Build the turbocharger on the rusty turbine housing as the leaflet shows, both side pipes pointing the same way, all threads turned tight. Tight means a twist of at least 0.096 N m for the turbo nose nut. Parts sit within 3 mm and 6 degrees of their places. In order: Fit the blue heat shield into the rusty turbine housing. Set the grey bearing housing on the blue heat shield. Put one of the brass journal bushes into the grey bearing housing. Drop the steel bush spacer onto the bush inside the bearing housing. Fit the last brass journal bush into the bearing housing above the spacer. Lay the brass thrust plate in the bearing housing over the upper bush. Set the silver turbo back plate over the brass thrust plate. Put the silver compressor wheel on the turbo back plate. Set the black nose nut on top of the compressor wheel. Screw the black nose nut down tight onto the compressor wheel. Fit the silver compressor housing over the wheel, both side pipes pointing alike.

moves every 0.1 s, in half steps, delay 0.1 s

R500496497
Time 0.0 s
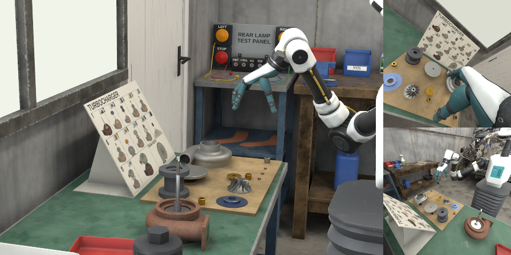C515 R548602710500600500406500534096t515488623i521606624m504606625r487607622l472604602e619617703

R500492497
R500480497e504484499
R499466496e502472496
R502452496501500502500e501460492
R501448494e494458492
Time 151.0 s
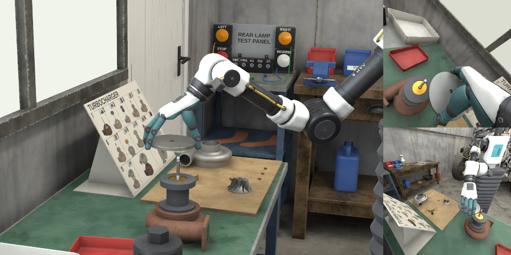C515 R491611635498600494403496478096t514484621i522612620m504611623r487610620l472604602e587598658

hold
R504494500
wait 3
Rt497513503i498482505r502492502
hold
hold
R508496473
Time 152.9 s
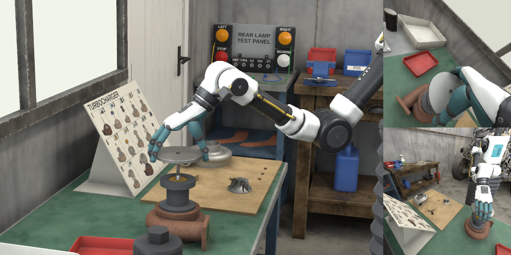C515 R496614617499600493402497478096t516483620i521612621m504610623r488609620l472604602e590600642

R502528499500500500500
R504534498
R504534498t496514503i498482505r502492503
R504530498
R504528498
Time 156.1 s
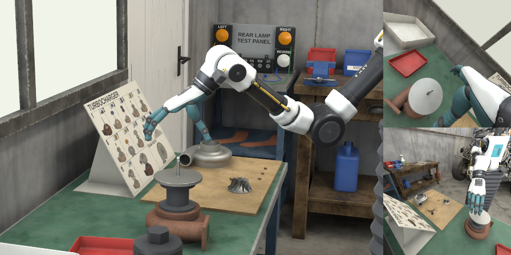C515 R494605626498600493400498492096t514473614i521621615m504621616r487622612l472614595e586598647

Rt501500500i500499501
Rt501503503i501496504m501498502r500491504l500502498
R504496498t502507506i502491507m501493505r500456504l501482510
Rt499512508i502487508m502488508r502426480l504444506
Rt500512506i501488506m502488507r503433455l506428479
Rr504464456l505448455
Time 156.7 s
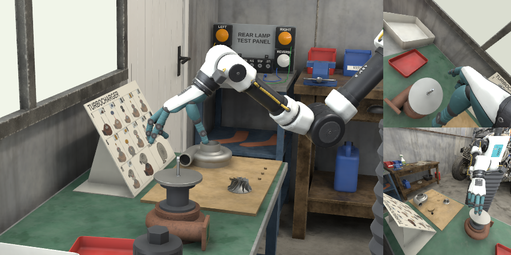C515 R495605626499600493400498492096t515482621i523611622m505613622r486560606l474574609e586598647

Rl503482458
Rl500499482
Rm500499500r500500494l501500494
hold
hold
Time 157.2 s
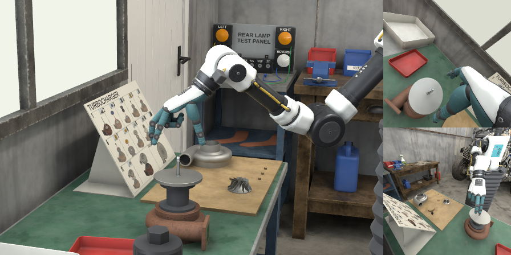C515 R495605626499600493400498492096t516488623i523606624m507607625r490540568l478539561e586598647

R517508519498510501500t499503501i500496501m500496500r500500499
R532518543496520502500t499512501i500485501m500487500
R547530565494530501500m500487500
R553534573492534501500t500513500i500489500m500487500
R557540578492538501500t500503500i500501500m500498500
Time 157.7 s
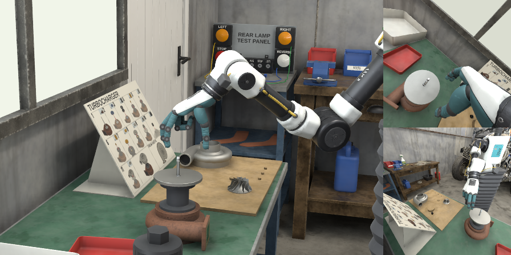C515 R501610636497599490400497507079t515499624i523591625m506594625r490540566l479539560e592603654

R558540580493538503500t501512501i500494500m500493500r500500498l500500498
R557538578493538503500t500506500i500498500m500498500r500500499l500500499
R558538580493538503500t501514500i500493500m500493500r500500498l500500498
R558540580492538501500t500497500i500501500m500500501r500500501l500500501
R558540580492538501500t500495500
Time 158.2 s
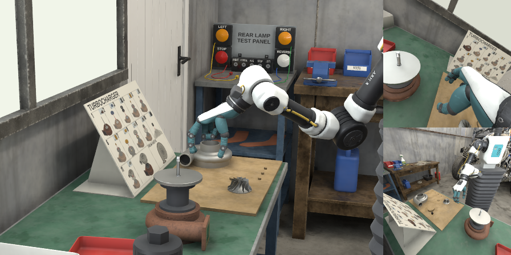C515 R515621656490598486409496540059t515512625i523586626m506586625r490540565l479539558e609607678

R555540578493540503500m500502500
R556540580493540503500
R557540578493540503500
R557540578493538503500
R555540577493538505500
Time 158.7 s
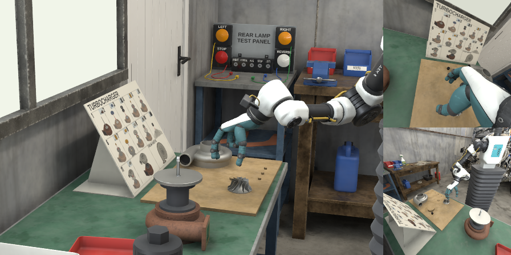C515 R529631677482597483428498569067t515505625i523588626m506588625r490540566l478539559e625597705

R554538575495538504500
R547534565495534504500
R539528555494528502500
R529522542496522502500
R522514530498516501500
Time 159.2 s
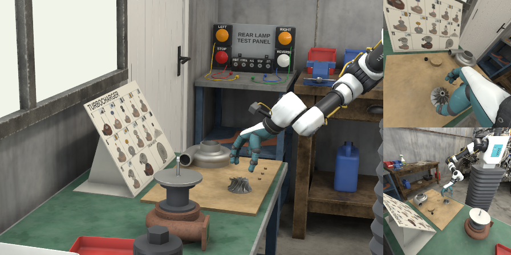C515 R540640693474595485448499586068t515505625i523588626m506588625r490540566l478539559e631577723

R510508513
R503500503500504500500
hold
hold
hold
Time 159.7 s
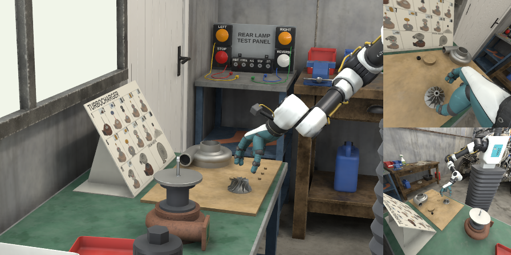C515 R543642698472595486455500589068t515505625i523588626m506588625r490540566l478539559e631572726

hold
hold
R496500495
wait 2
R498498496
hold
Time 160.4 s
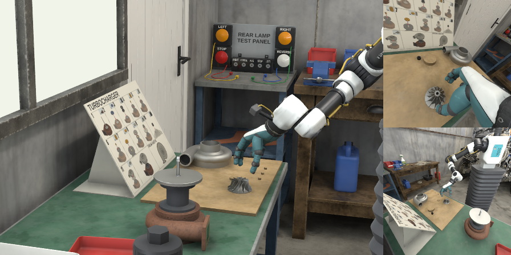C515 R543642698472595486455500589068t515505625i523588626m506588625r490540566l478539559e631574725

hold
hold
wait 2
R483512492
R471528484
R474538481
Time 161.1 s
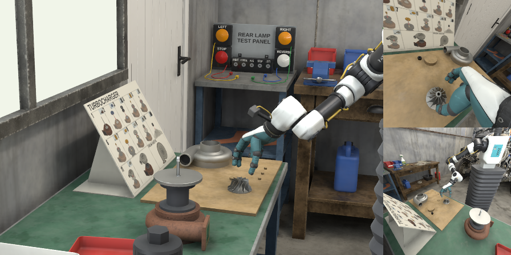C515 R542643697472595486455500589068t515505625i523588626m506588625r490540566l478539559e633578723

R486536487
R494532496
R499528498
R499516498
R499504498
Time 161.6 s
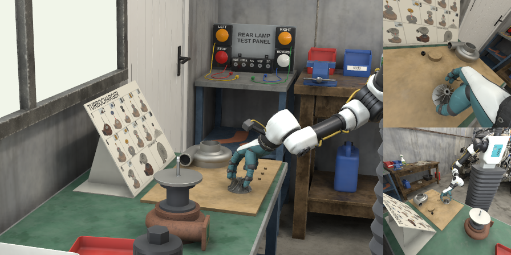C515 R538653695473595486455500589068t515505625i523588626m506588625r490540566l478539559e637595709

hold
Rt500505500i500495500m500494500
R501498497t500511500i500489500m500488500
Rt500511500i500489500m500488500
Rt500510500i500488500m500489500
Rt500500499i500495500m500499500
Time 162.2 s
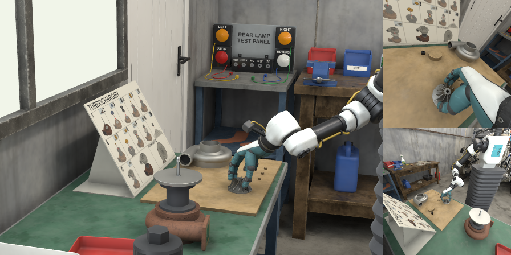C515 R538654695472595486455500589053t515512625i523581626m506580625r490540566l478539559e637596709

Rt500498500m500499500
Rt500505499m500497499
Rt500512499i500497499m500494498r500500497l501500497
Rt501516498i500495499m500493498
Rr500500497
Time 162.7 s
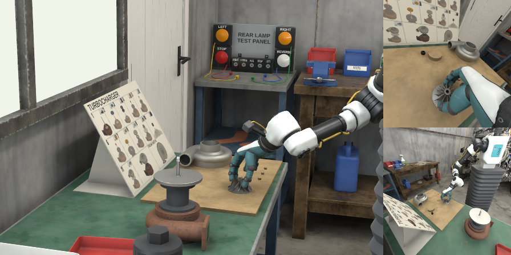C515 R538654695472595486455500589045t515515624i524574625m506576625r490540564l479539558e637596709

Rt501516498i499493499m500491498r500500497l501500498
Rl501500498
Rr500500497l500500498
Rr500500497l500500498
R498482496
R498458496r500501497l500501498
R495436489500498500500
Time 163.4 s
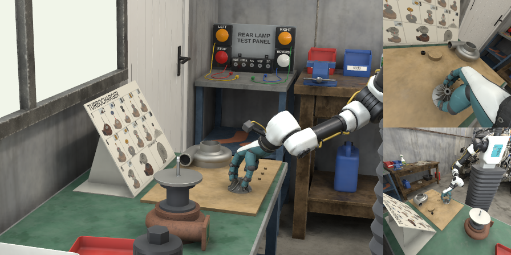C515 R538653695472595486455500589044t516515624i523573625m507576625r490540559l479539554e637595709

R488424477500496500500
R476426454500492500500r500501499l500501499
R463434429502490499500
R454444413500488500500
R452446408500486500500r499501499l500501499
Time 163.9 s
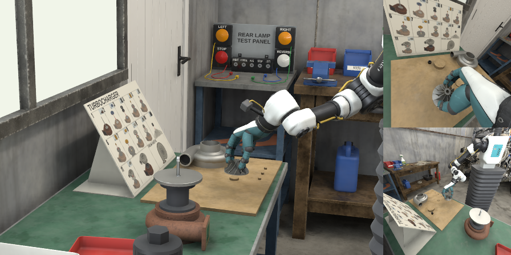C515 R534636687473595485451500587044t516515625i523573625m507576625r490541557l478541552e630593711

R452446409500486500500
R452446409500486500500
R452448409500486500500
R452448409501486502500
R452448409501486502500
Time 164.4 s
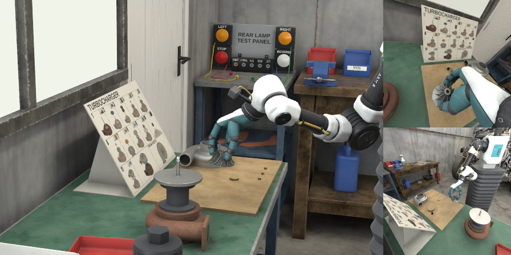C515 R523624666475595482442500581044t516515625i523573625m507576625r490542556l478542551e618610680

R453448411500486500500
R453446411500486500500
R456446412500486500500
R459450420500486500500
R466458430501488502500
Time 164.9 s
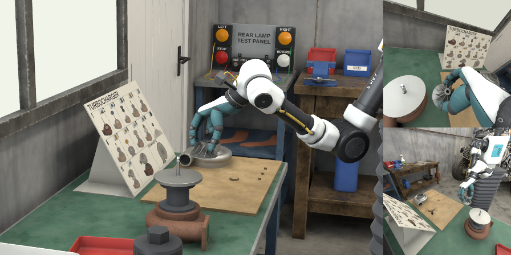C515 R509610641478595479431500573044t516515625i523573625m507576625r490542556l478542551e603609649

R474466444499492503500
R482472458498494501500
R489480474
hold
hold
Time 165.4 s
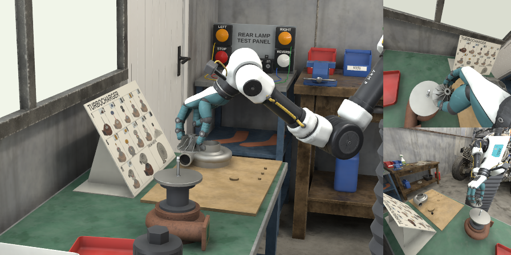C515 R502603628479595477426500567044t516515625i523573625m507576625r490542556l478542551e595603636

hold
hold
hold
R504494500
R507494501
hold
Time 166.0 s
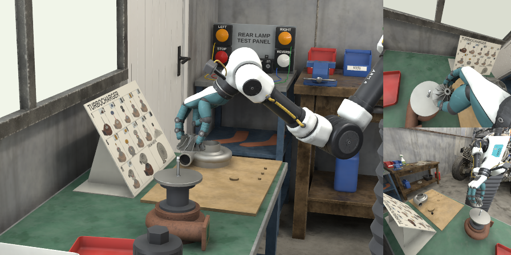C515 R502603628479595477426500567044t516515625i523573625m507576625r490542556l478542551e595603636

hold
hold
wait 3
R489498485
R477500471502500499500
R471500462
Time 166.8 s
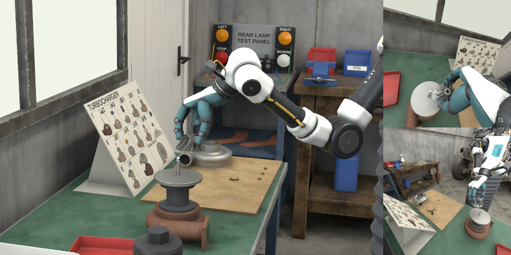C515 R501603627479595477426500567044t516515625i523573625m507576625r490542556l478542551e595603636

R473500464
R478500470499500498500
R484498478
R493500490
R500502496
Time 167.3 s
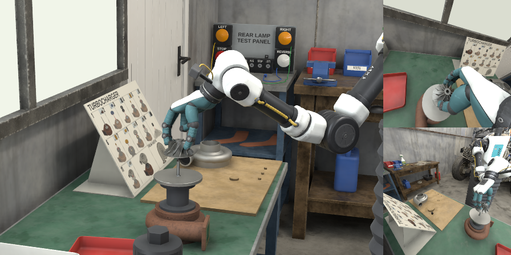C515 R494604619481596477426501567044t516515625i523573625m507576625r490542556l478542551e591598629

R504508498
R504512498
R502518499
R502524499
R503528501
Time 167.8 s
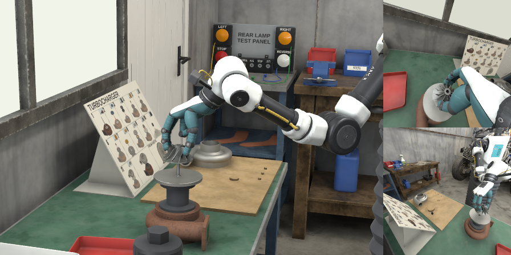C515 R494608619481595477426501567044t516515625i523573625m507576625r490542556l478542551e592598629

R504530500
R504526500
R504522498
R502518499
R502514499t499515498r500501500
